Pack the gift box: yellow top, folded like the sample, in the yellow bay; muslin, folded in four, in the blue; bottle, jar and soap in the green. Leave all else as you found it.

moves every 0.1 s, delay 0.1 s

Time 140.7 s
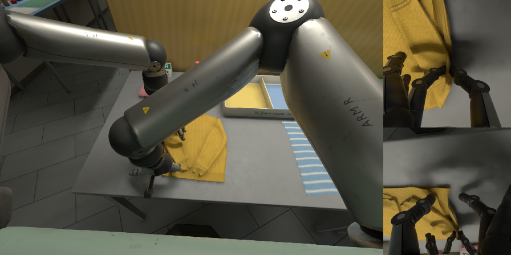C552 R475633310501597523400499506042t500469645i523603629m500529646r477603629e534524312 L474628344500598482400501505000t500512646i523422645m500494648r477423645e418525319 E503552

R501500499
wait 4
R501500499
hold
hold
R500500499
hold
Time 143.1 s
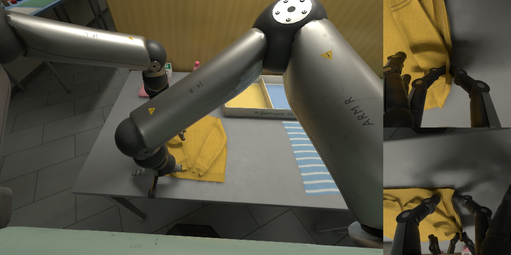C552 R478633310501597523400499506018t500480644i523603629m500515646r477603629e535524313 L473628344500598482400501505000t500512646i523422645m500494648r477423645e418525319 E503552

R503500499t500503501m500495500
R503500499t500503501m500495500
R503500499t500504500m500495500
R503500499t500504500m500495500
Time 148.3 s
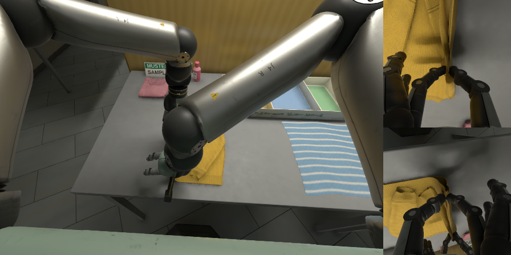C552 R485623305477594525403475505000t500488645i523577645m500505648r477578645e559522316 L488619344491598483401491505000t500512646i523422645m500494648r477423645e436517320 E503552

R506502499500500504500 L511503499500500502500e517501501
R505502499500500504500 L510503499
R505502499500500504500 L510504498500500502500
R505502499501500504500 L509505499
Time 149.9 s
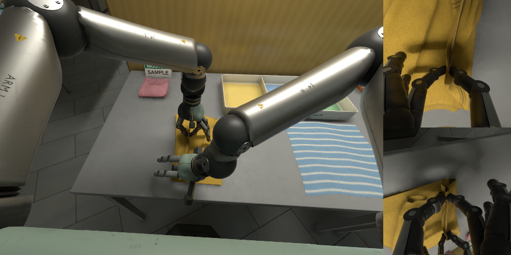C552 R492629305459588525410456505000t500488645i523577645m500505648r477578645e582535316 L498628344494598483400495505000t500512646i523422645m500494648r477423645e444524323 E503552

Rt500525486
L500499499
hold
hold
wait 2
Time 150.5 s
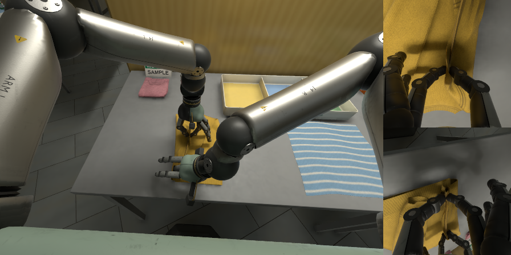C552 R492630305458587526411455505000t500488645i523577645m500505648r477578645e584536316 L499628344495598483400496505000t500512646i523422645m500494648r477423645e443524323 E503552

R498500498 L499499499
hold
hold
L499500499
hold
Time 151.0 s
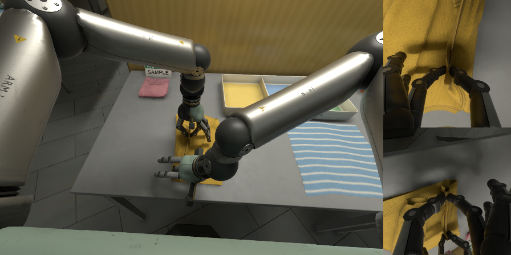C552 R492630305458587526411455505000t500488645i523577645m500505648r477578645e583536316 L498629344495598483400496505000t500512646i523422645m500494648r477423645e443524323 E503552

hold
R500499499499500498500i500501500m500462472 L501499499m500521489
R502499499499500495500t500517491i500507497m500473482r500506497 L503499499500500499500t500491495i500494497m500513492r500493497
R502499499500500494500t500500497i500514492m500497494r500517490 L504499499t500504498i500486492m500496497r500483491
R502498500500500494500t500488500i500517490m500516499r500517490 L503499499500500499500t500512499i500482489m500484499r500481489
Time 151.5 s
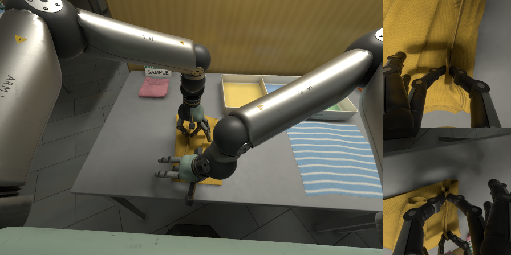C552 R492630305462589525409459505000t500488645i523581644m500505648r477581644e579533317 L499629344496598483400496505000t500512646i523419644m500494647r477419644e443524323 E503552

R502498499500500494500t500486500i500516489m500519499r500513491 L504500499500500498500t500514500i500484490m500482500r500485490
R503499499500500494500t500487501i500513490m500518501r500511491 L504500499t500511500i500487490r500490492
R503499499500500494500t500494501m500508501r500508493 L503500499500500499500t500505500m500494500
R503499499500500494500 L503499499500500499500r500496496
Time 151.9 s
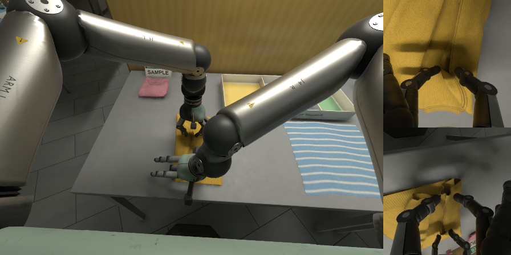C552 R494630305470592525406468505029t500476645i523600631m500523646r477599632e573529317 L501629344497598483400498505029t500524645i523400631m500477647r477401632e443525323 E503552

R502499500500500494500 L504499499500500498500i500496496
R502499500500500495500m500499500 L503500499i500496496r500496496
R503499499499500495500 L503500498
R503499499499500494500 L504499498r500496496
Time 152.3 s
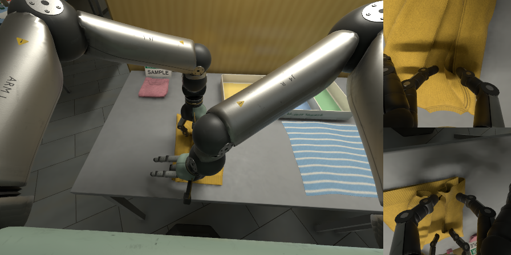C552 R495629305477594525403475505031t500475645i523602629m500524647r477602629e568526317 L503629344499598482400500505030t500525645i523401632m500477646r477401632e443526323 E503552

R503499499500500494500 L504499499
R503499498500500494500 L503500499i500496496
R504499499500500494500 L503500499
R504499499500500495500e490494498 L504499499
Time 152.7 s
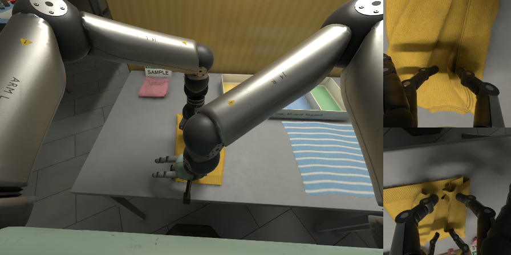C552 R497629305486596524401484505030t500475645i523602629m500523647r477602629e562524317 L504629343499598482400500505030t500525645i523402633m500477646r477401632e445526323 E503552

R504500499500500495500e490493498 L504499499i500496496
R503500498500500495500e490496499 L504499499
R502499499500500496500
Li500496496
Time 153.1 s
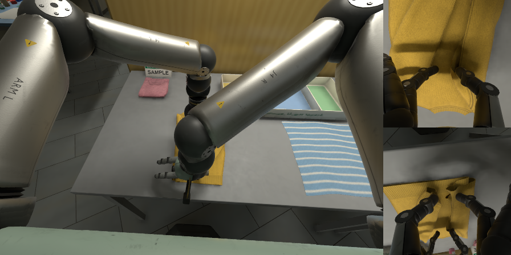C552 R498630305493597524400492505030t500475645i523602629m500523647r477602629e558521316 L506629344499598482400500505030t500525645i523402633m500477646r477401632e446526323 E503552

hold
hold
R501496499 L501496499
R501491498501500499500 L501491499i500496496
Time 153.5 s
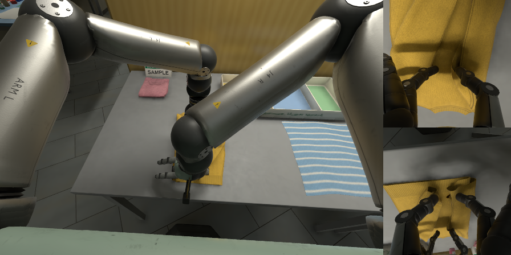C552 R499629305494597524400493505030t500475645i523602629m500523647r477602629e558521316 L506628344499598482400500505030t500525645i523402633m500477646r477401632e446526323 E503552

R502488498501500498500 L502487499
R502486499500500497500 L502485499
R502485499500500497500 L502485499501500499500
R502485499500500497500 L502485500i500496496
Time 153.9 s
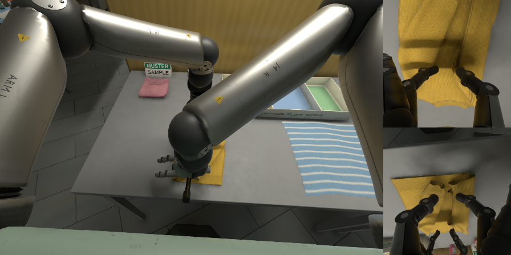C552 R500623305498597524400496505030t500475645i523602629m500523647r477602629e558516314 L507623344500599483400501505030t500525645i523402633m500477646r477401632e446523322 E503552

R502487499 L502487499
R502489499500500498500 L502489499e505492497
R502494499
Li500496496
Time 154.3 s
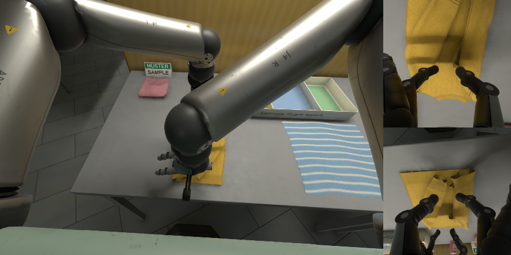C552 R501619305500597524400499505030t500475645i523602629m500523647r477602629e558513313 L508618344500599483400501505030t500525645i523403634m500477646r477401632e446519321 E503552

L500500498
hold
L500499499
Li500496497
R505499499t500497500m500503500 L496498498t500503500m500497500
R513497499t500494500m500506500 L489496497501500500500t500506500m500494500
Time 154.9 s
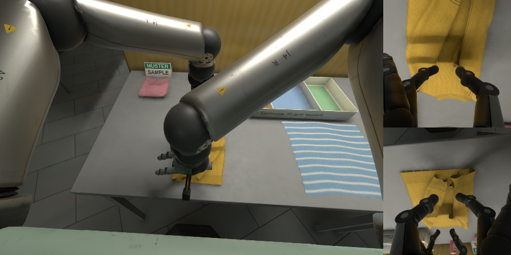C552 R501619305500597524400499505030t500475645i523602629m500523647r477602629e558513313 L508618344500599483400501505030t500525645i523402633m500477646r477401632e445519321 E503552

R520496499499500500500 L485494496502500500500i500496496
R522496499 L483493496502500500500
R524496499499500500500e529497496 L482493495502500501500i500496497
R525496499499500500500e531496494 L480493495502500501500i500497498
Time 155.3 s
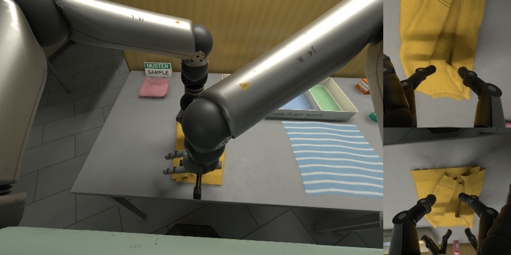C552 R509618305500597523400499505041t500470645i523602629m500529647r477602629e569512312 L501616343500599486400501505041t500530645i523401632m500471647r477401632e437517320 E503552

R528495500499500500500e534498493 L481493493503500500500i500497497
R529495500498500500500e537500491 L483494490503500500500
R530495499e539502490 L485495485503500500500i500498498
R528495499499500500500e544530498 L489496481504500500500
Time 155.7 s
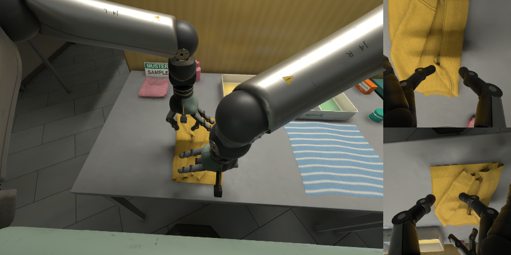C552 R521616305500598521400499505042t500469645i523602629m500529647r477602629e585511308 L493614339500599490400500505042t500531645i523400632m500471647r477401632e428514318 E503552

R519496500e536553507 L493497481505500500500
R509499500499500499500e517540508 L497498489
Re503514504 L499499496
hold
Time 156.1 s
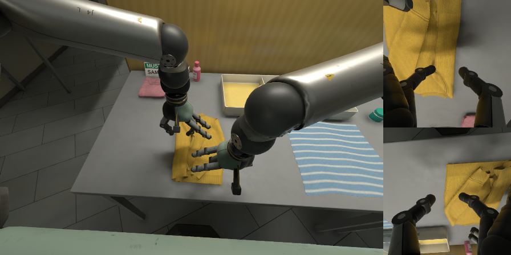C552 R528615305500598519400499505042t500469645i523602629m500529647r477602629e594526310 L490613334500600495400500505042t500531645i523399631m500471647r477401632e424513317 E503552

hold
hold
R509499503498500500500e514496492 L493499493
R517499508495501500500e526493485 L487499487501500500500
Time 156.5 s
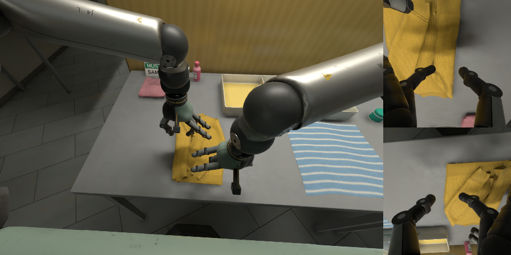C552 R528615305500598519400499504042t500469645i523602629m500529647r477602629e596525308 L490613333500600495400500505042t500531645i523399631m500471647r477401632e423513316 E503552

R521499510493501500500e529491481 L489499481502500500500
R522499512493500500500e527490480 L493499476502500500500
R525499515492500501500e525489478 L498500470502501500500
R526499518491500500500e518486481 L504501467502500500500
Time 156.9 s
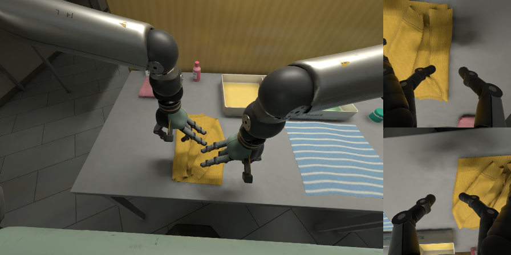C552 R538615310500600508400500505042t500469645i523602629m500529647r477602629e608520300 L486613325500600498400500505042t500531645i523399630m500471647r477401632e418512315 E503552

R524498524491501500500e512487486 L511502465503500500500
R521499530492501500500e505495494 L518503466503501500500
R517499536493500500500e498502503 L527504469504501500500
R513500539493500500500e489503510 L534505472504500500500
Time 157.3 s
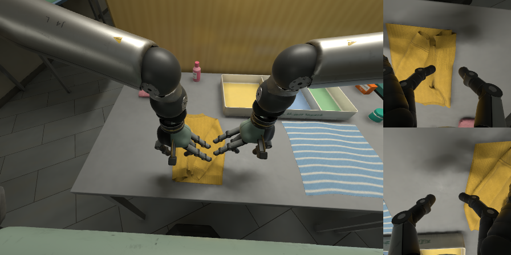C552 R548614322500600496400500506042t500469645i523602629m500529647r477602629e611518297 L491614311500600502400500506042t500531645i523399630m500471647r477401632e427511317 E503552

R504502538493500500500 L537506477505500500500
R494503535494500500500 L537506483505500499500
R485505529495500500500 L536505489505500499500e546500499
R479505522497500500500 L533506494506500499500
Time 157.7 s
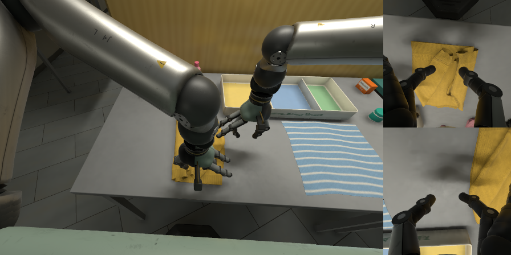C552 R549616338499599485400500506042t500469645i523602629m500529647r477602629e600519304 L507617302500600510400499506042t500531645i523399630m500471647r477401632e449510317 E503552

R477506514 L530505497506500499500
R476506508500500500500 L527504497505500500500
R477506503 L525504497505500500500
R479505501 L521504498504500499500
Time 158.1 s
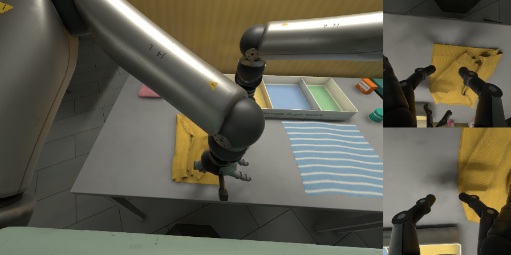C552 R539619344499598483400500505042t500469645i523602629m500529647r477602629e590522310 L520619301499598518400498505042t500531645i523399630m500471647r477401632e465512315 E503552

R487503500 L512502498
L503500499
R499499499
L499499499501500500500
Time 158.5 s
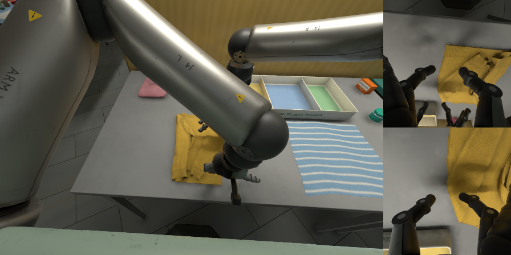C552 R535620345499599483400500505042t500469645i523602629m500529647r477602629e588523311 L525620301500598520400499505042t500531645i523399630m500471647r477401632e468513314 E503552

hold
hold
R499503500500501501500 L500504498
R498507502500501503500 L501509498
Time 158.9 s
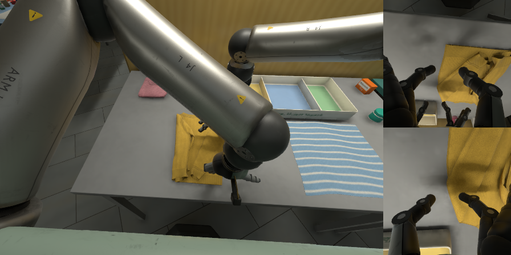C552 R535620345499599483400500506042t500469645i523602629m500529647r477602629e588523311 L525620301500598521400499505042t500531645i523399630m500471647r477401632e469513314 E503552

R498512502500501505500 L501513498
R498515501500501506500 L501515498500500499500
R498516501e503510501 L501517497e505509502
R498516501 L500516497
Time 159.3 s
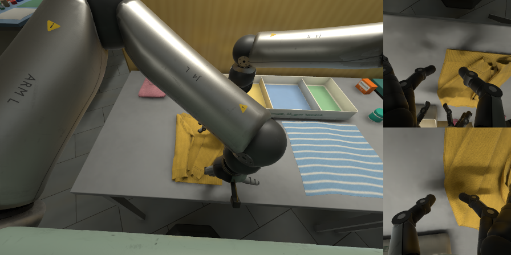C552 R534626346492598483401493507042t500469645i523602629m500529647r477602629e591528312 L526627300501598521400500505042t500531645i523399630m500471647r477401632e472517314 E503552

R498514500 L499514498
R499511499 L499511499
R499506499 L499506500
R499502499
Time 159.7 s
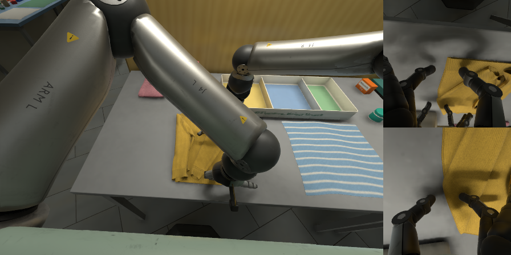C552 R534632346492598483401493507042t500469645i523602629m500529647r477602629e590530313 L526632300501598521400500505042t500531645i523399630m500471647r477401632e474520315 E503552

L499499499
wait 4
R499500499 L499500499
hold
R499501499 L499501499
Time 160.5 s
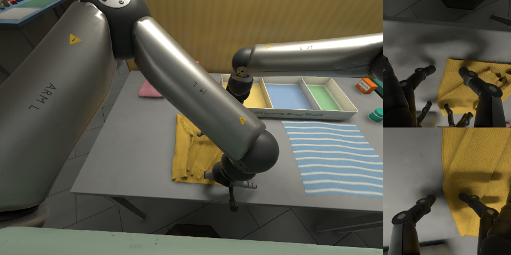C552 R534632346492598483401493507042t500469645i523602629m500529647r477602629e590531313 L526633300501598521400500505042t500531645i523399630m500471647r477401632e474520315 E503552

hold
R499501498
L499500500
L499501500
hold
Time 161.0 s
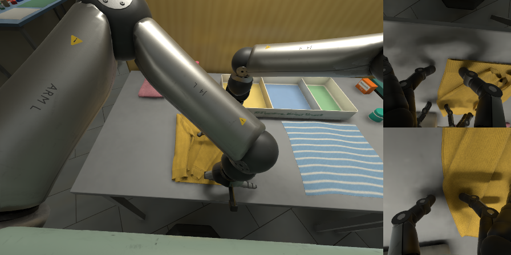C552 R534633346492598483400493507042t500469645i523602629m500529647r477602629e590531313 L526633300501598521400500505042t500531645i523399630m500471647r477401632e474520315 E503552

R499500499500500501500
hold
hold
Rt500504500m500496500 Lt500496500i500499499m500503500r500497497
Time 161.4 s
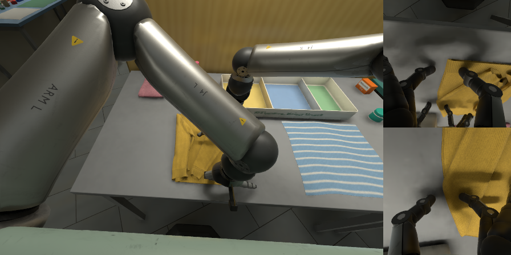C552 R534632346491598483401492507042t500469645i523602629m500529647r477602629e591531313 L526633300501598521400500505042t500530645i523399630m500471647r477401632e474520315 E503552

R497501499t500505500m500495500 L498500499t500495500m500505500
R496500499t500505500m500494500 L497500499t500495500
R496500499t500505500m500494500 L496500499t500495500i500498498m500505500
R496500499t500505500m500494500 L496500500t500495500m500505500
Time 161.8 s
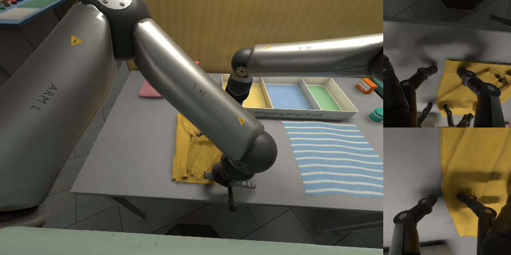C552 R533633346491598483401492507032t500474645i523602629m500523647r477602629e590531313 L525633300501598521400500505032t500526645i523400631m500476647r477401633e473520315 E503552

Rt500505500m500494500 L497500500t500495500m500505500
R497500499t500505500m500494500 L497499499t500495500m500505500
R496499499t500505500m500494500 L497500499t500495500m500505500
R496499499t500505500m500494500 L496500499t500495500m500505500
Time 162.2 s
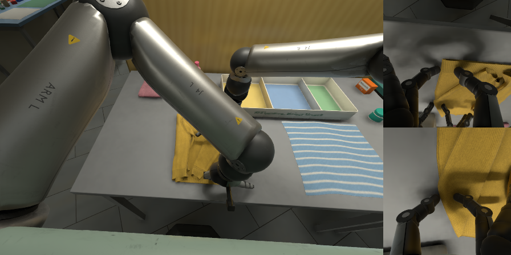C552 R532632346491598483401492507020t500479645i523602629m500517647r477602629e589531313 L524633300501598521400500505021t500520645i523400631m500482647r477401633e472520316 E503552

R497499499t500505500m500494500 Lt500495500m500505500
R497500499t500505500m500494500 L497500500t500495500m500505500
R497500499t500505500m500493499 L497500500t500495500m500505500
R496501499t500505500m500493499 L496500499t500495500m500505500
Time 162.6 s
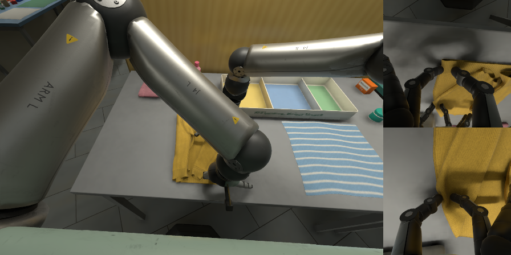C552 R531632346491598483401492507009t500484645i523602629m500511647r477602629e589531313 L523633300501598521400500505009t500515645i523400631m500488647r477401633e471520316 E503552

R496501499t500505500m500494500 L496500499t500496500m500505500
R497500499t500505500m500495500 Lt500496500m500505500
R497500499t500506500m500494500 L497500499t500496500m500505500
Rt500506499m500494499 Lt500496501m500506500
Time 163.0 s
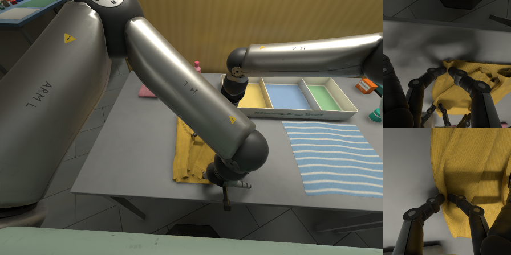C552 R530632347491598483401492507001t500488646i523602629m500506648r477602629e588531314 L522633300501598521400500505000t500510645i523400631m500492647r477401633e471520316 E503552

Rt500503499m500497499 L498501500t500496500m500506499
Rt500513494i500498502m500483491r500498502 Lt500495500m500503499
Rt500522489i500496504m500470482r500496503 L499501500t500490496i500499499m500517492r500497498
Rt500528484i500494505m500462473r500494505 Lt500482490i500502501m500530482r500501500
Ri500494505r500494505 L499501499t500475484i500505504m500540472r500504503
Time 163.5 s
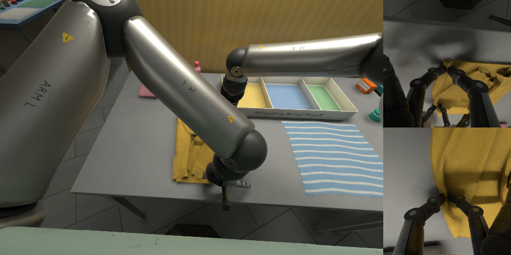C552 R529633347491598483401492507000t500488646i523600631m500506647r477600631e588532314 L522633301501598521400500505000t500509646i523401632m500492648r477400632e470520317 E503552

Ri500494505r500494505 Lt500475485i500506504r500506505
Rt500527485i500493505r500493505 Li500504503r500506505
Ri500493505r500493504 L499500499i500503502r500507505
R499499499i500494504r500493504 L499499499
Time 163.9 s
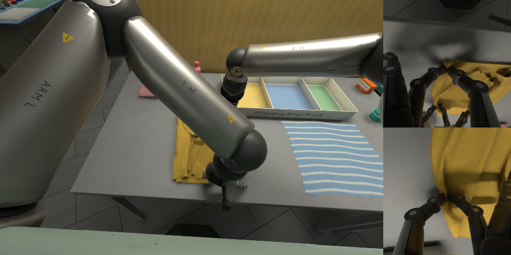C552 R529633347491598483401492507000t500489646i523592638m500506647r477592637e587532314 L522633300501598521400500505000t500509645i523410640m500492648r477407637e470520317 E503552

R498496499500500499500i500494504r500493504 L498496499500500499500r500504503
R496493499500499499500r500494503 L498493499500500498500i500499499r500505503
R495491499500499499500r500494503 L497491500500500497500r500504502
R496491499r500495503 L497491499500500497500r500501501
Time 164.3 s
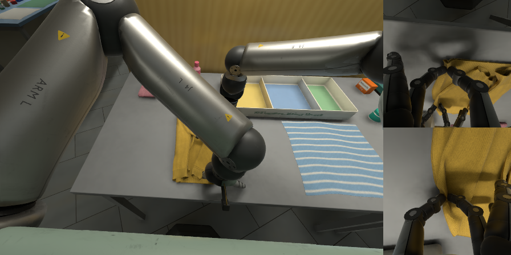C552 R528631346492598483400493506000t500489646i523586642m500506647r477584642e586530314 L521631300503598521400502505000t500509645i523414642m500492648r477413641e467519317 E503552

R495490499500499498500 L497491499500500497500r500502501
R494489499r500496502 L497491499500500497500
R493489499500499498500 L495492499500500496500r500501500
R492490499500498498500 L494493499500500495500r500501501
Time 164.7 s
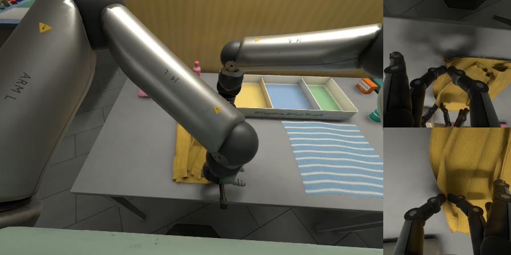C552 R527627346494598483400495505000t500489646i523585642m500506647r477579644e583528314 L520628300507598520400506506000t500509645i523416643m500492648r477416643e462517318 E503552

R489490499500497498500 L494494499500500495500r500502501
R488491499500497497500 L494495499500500495500r500502501
R488492499500497497500 L494495499500500495500r500499499
R489493499500497497500 L494496499500500495500r500500499
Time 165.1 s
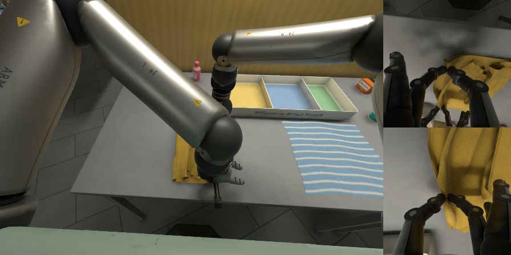C552 R522623346499598482400499501000t500489646i523585642m500506647r477578645e577525315 L518625300515597520401514505000t500509645i523416643m500492648r477417644e455516319 E503552

R489493499500497498500e480491501 L496496499500500496500r500501500
R490494499500498498500e481489500 L496497499500500497500r500503501
R492494499500498498500e483490499 L496497500500500497500r500505502
R493495499500498498500e485493499 L496497499500500497500
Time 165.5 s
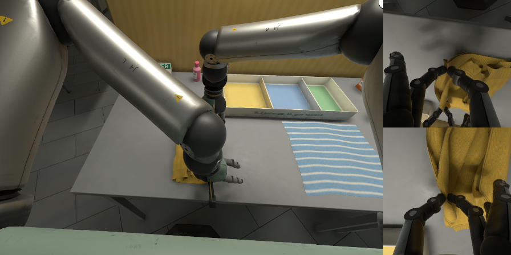C552 R518621346503598482400502497000t500489646i523585642m500506647r477578645e569521315 L517624300520596520402520505000t500509645i523416643m500492648r477419643e449517320 E503552

R493495499500498498500 L497497499500500497500
R495497499 L498498499500500498500
L499499499500500499500
hold
